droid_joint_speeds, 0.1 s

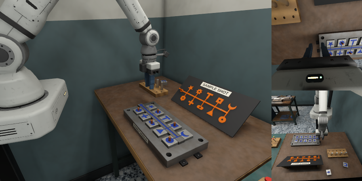R joints -13 38 108 0 34 0, 561 119 116, 0 0 -100, 24 -97 0, 29. Torso joints 584. Base. Camera 352 -566 400, 18 90 -40, 98 -22 -4

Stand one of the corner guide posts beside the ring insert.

[-0.24, 0.36, -0.77, 0.00, 0.41, 0.24, 0.73, 0.000, 0.000, 0.000, 0.00]
